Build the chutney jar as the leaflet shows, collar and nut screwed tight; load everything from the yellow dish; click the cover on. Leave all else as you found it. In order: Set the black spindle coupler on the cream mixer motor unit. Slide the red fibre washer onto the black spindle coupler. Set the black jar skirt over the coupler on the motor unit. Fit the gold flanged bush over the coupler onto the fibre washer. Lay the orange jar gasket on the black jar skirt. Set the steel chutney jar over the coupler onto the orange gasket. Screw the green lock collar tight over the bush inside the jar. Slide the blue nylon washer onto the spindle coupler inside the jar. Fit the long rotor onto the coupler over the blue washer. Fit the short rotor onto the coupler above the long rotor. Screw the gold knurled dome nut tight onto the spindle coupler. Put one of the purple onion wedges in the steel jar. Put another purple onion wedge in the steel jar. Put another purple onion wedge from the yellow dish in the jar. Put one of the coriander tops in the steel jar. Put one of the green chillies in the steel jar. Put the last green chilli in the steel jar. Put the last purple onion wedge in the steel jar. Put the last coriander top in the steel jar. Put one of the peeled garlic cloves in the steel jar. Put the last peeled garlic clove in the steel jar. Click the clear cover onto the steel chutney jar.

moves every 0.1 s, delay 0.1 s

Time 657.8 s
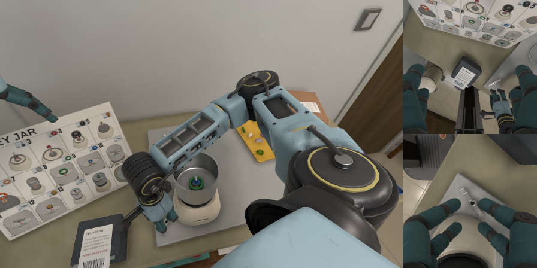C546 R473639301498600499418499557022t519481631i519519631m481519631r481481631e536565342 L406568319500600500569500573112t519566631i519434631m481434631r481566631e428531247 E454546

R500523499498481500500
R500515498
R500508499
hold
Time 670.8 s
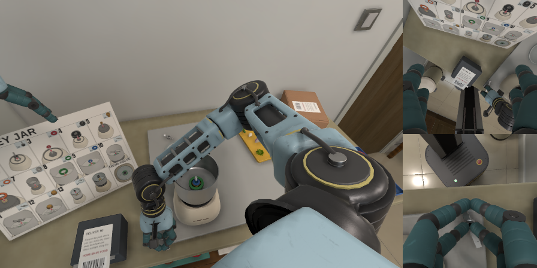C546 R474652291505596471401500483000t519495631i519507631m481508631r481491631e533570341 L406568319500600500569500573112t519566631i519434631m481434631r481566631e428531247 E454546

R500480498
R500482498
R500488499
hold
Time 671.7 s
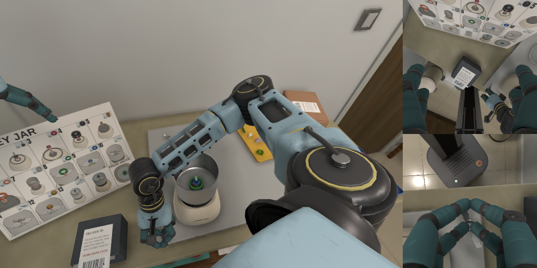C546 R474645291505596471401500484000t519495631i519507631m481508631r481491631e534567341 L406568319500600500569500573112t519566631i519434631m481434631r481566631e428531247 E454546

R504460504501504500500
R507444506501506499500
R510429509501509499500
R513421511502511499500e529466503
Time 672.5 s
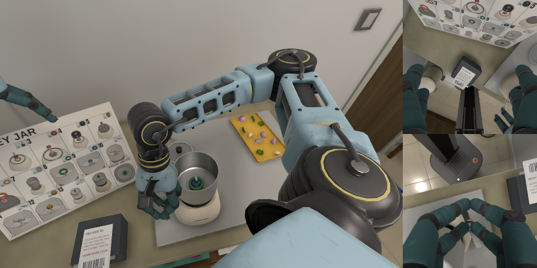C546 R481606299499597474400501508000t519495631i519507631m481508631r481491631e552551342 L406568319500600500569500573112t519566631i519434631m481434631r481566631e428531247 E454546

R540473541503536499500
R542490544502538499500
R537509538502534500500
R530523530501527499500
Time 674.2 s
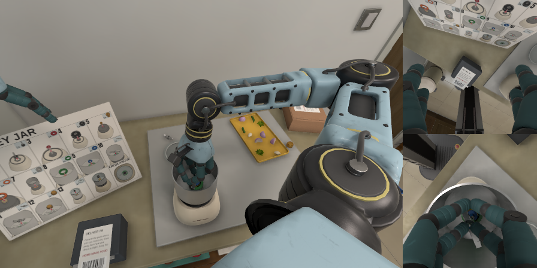C546 R495612319488597481418502558000t519495630i519508630m481508631r481491631e577553332 L406568319500600500569500573112t519566631i519434631m481434631r481566631e428531247 E454546

R499517498
R500517498
R500515498
R501511499
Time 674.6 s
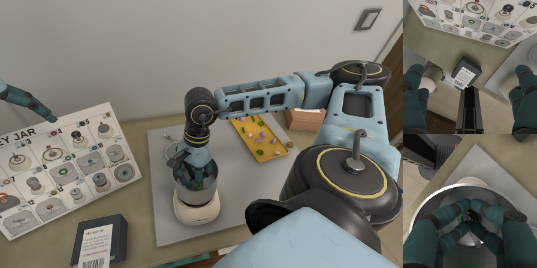C546 R494617319488597480418502558000t519495630i519508630m481508631r481491631e577553332 L406568319500600500569500573112t519566631i519434631m481434631r481566631e428531247 E454546

Ri500497499
Rt500499500i500499500m500497499r500503499
R501501500t500494500i500504500m500503500r500497500
Rt500491501i500507501m500507501r500494501
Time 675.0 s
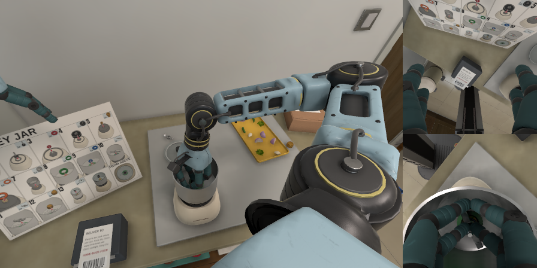C546 R495619319488597480418502558000t519494631i519508630m481508631r481492631e577554332 L406568319500600500569500573112t519566631i519434631m481434631r481566631e428531248 E454546

Rr500494501
Ri500506500m500506500r500495500
Rt500499500i500504500m500503500
Ri500503500m500501500r500499500
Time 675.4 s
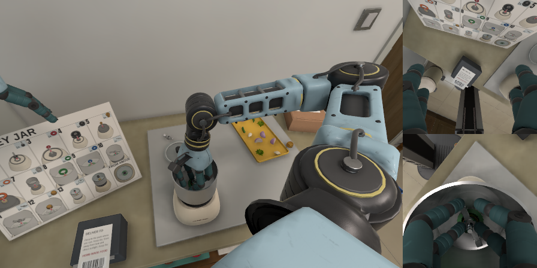C546 R495620319488597480418502558012t519486631i519514631m481515631r481486631e576554332 L406568319500600500569500573112t519566631i519434631m481434631r481566631e428531247 E454546

hold
hold
hold
R499490499
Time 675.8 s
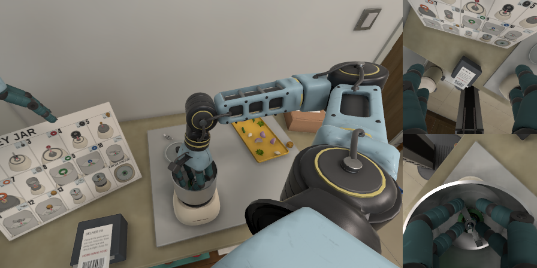C546 R495620319488597480418502558013t519486631i519515631m481515631r481485631e576554332 L406568319500600500569500573112t519566631i519434631m481434631r481566631e427531247 E454546

R499478499500501499500t500495500i500506501m500504500r500496500
R497461503501503499500i500507501
R495449510501506499500i500503500
R488452527502515499500
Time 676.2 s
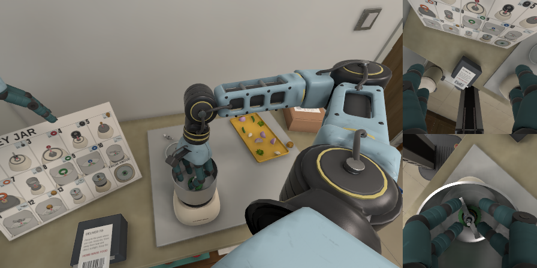C546 R494610320488598481420502560023t519481631i519520632m481518631r481482631e577552332 L406568319500600500569500573112t519566631i519434631m481434631r481566631e428531247 E454546

R481463543502524498500i500499500
R475480556503531498500i500499500e478494512
R472496563503534499500e475495514 Le502502501
R472512564503534500500
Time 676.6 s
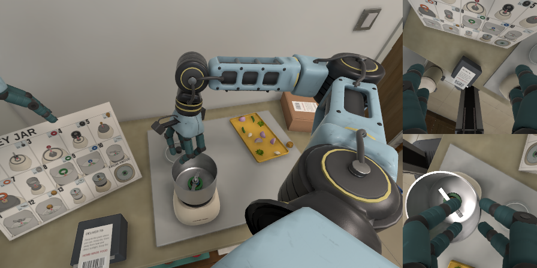C546 R487602336486598487440502580022t519481631i519519631m481519631r481481631e571551335 L406568319500600500569500572112t519566631i519434631m481434631r481566631e427531247 E454546

R473526563503534501500
R474535562503533501500
R475540561504533502500
R475542561504533503500
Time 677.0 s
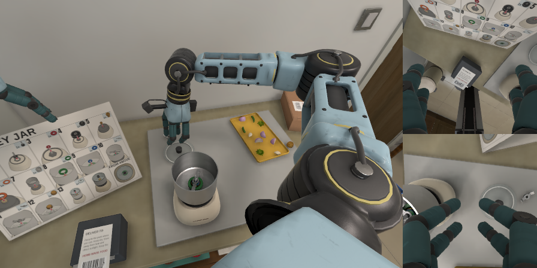C546 R478611356482598494472501596022t519481631i519519631m481519631r481481631e562552339 L406568319500600500569500573112t519566631i519434631m481434631r481566631e428531247 E454546

R475543560503533503500
R475543560503533504500
R475543560502533505500
R475543560502532506500
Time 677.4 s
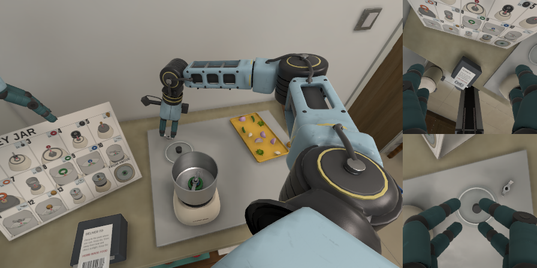C546 R470624375478598502507499600022t519481631i519519631m481519631r481481631e551556342 L406568319500600500569500573112t519566631i519434631m481434631r481566631e428531247 E454546

R476542558502531506500
R478539552502528506500
R482536543502524505500
R487531530502517504500
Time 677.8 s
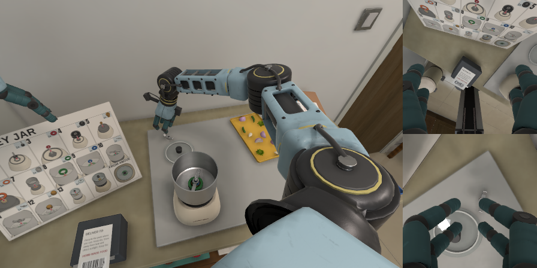C546 R463636393475596510537501593022t519481631i519519631m481519631r481481631e536562342 L406568319500600500569500573112t519566631i519434631m481434631r481566631e428531247 E454546

R493525518502511502500
R497517508
hold
hold
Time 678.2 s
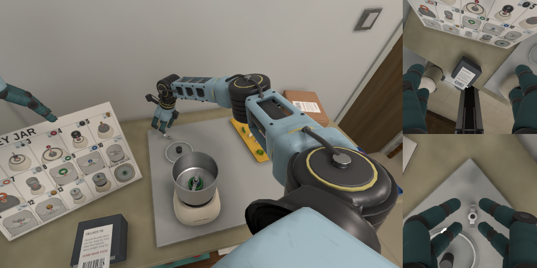C546 R461643398474596513546500589022t519481631i519519631m481519631r481481631e530566341 L406568319500600500569500573112t519566631i519434631m481434631r481566631e428531247 E454546

hold
hold
hold
R501507499500501500500
R502514500500502500500
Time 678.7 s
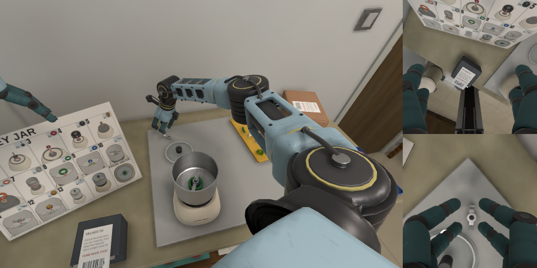C546 R461643398474596514546500589022t519481631i519519631m481519631r481481631e529567341 L406568319500600500569500573112t519566631i519434631m481434631r481566631e428531247 E454546

R503522501
R503525501500502500500
R502522500
R502517499
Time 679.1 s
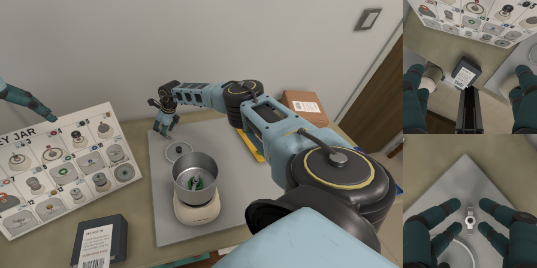C546 R462650399474596514548500588022t519481631i519519631m481519631r481481631e526571339 L406568319500600500569500573112t519566631i519434631m481434631r481566631e428531247 E454546

R501510498
hold
hold
hold
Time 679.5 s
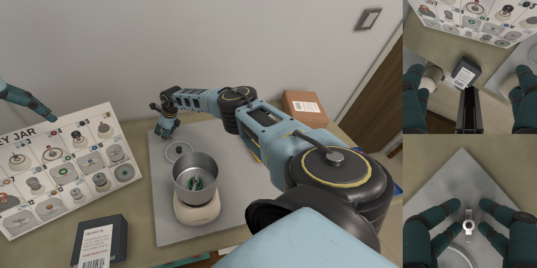C546 R462654399474596514548500588022t519481631i519519631m481519631r481481631e524572338 L406568319500600500569500573112t519566631i519434631m481434631r481566631e428531247 E454546

hold
Rt500506500i500494500m500494500r500506500
hold
Rt500506500i500494500m500494500r500506500
Rt500506500i500494500m500494500r500506500
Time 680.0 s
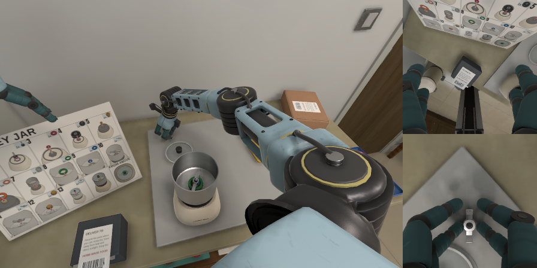C546 R462654399474596514548500588013t519486631i519515631m481515632r481485632e524572338 L406568319500600500569500573112t519566631i519434631m481434631r481566631e428531247 E454546

Rt500506500i500494500m500499500r500501500
Rt500506500i500494500m500500499r500500499
Rt500506500i500494500
Rt500502499i500497499m500495498r500505498
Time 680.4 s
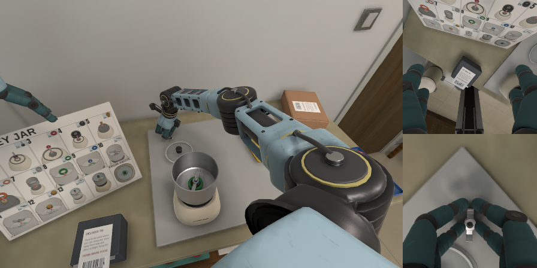C546 R462654399474596514548500588000t519493631i519508631m481515632r481486632e524572338 L406568319500600500569500573112t519566631i519434631m481434631r481566631e428531247 E454546

Rt500503498i500494497m500489497r500511497
Rt500502498i500496497m500492498r500508498
R501497497i500496498
R500495498m500496499r500504499
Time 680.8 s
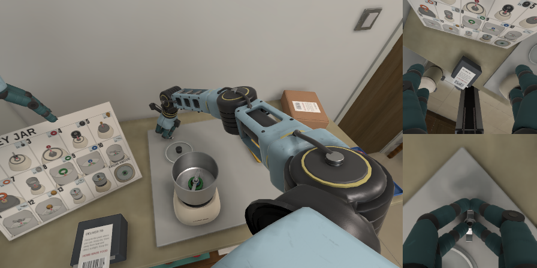C546 R462654399474596514548500588000t519494631i519507631m481509630r481491630e524572338 L406568319500600500569500573112t519566631i519434631m481434631r481566631e428531247 E454546

R500489498
R500482498
R501478497
R501479497
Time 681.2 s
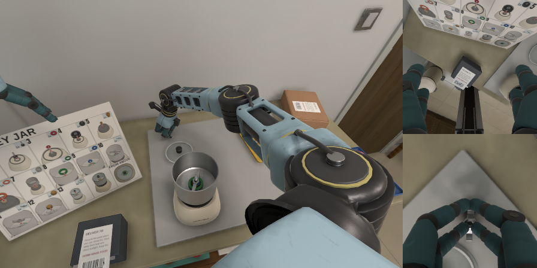C546 R462651399474596514548500588000t519494631i519507631m481509630r481491631e527570339 L406568319500600500569500573112t519566631i519434631m481434631r481566631e428531247 E454546

R501483497
R501490498
hold
hold
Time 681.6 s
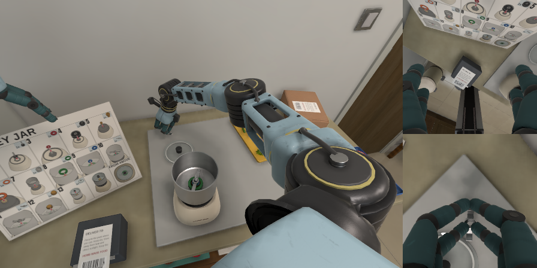C546 R462646399474596514548500588000t519494631i519507631m481509631r481491631e528568340 L406568319500600500569500573112t519566631i519434631m481434631r481566631e428531247 E454546

hold
hold
hold
R500498497
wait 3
R503491493501498500500e506492503
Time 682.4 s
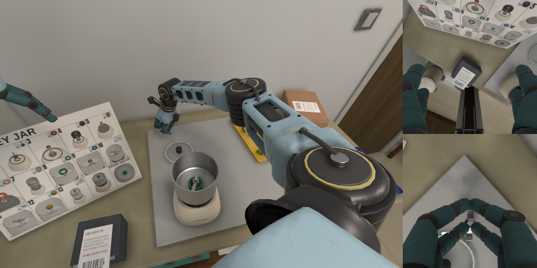C546 R462646399474596514548500588000t519494631i519507631m481509631r481491631e529568340 L406568319500600500569500573112t519566631i519434631m481434631r481566631e428531247 E454546

R505482487501495500500
R511472474500489499500
R517466462500482498500
R522460450499476497500
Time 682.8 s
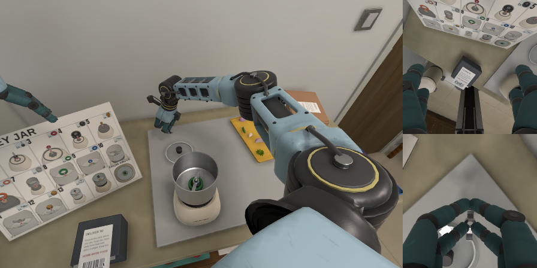C546 R464639393474596512540499592000t519494631i519507631m481509631r481491631e538563342 L406568319500600500569500572112t519566631i519434631m481434631r481566631e428531247 E454546

R525457443499472497500
R526455438499470498500
R527454437499469498500
R527454436499469499500
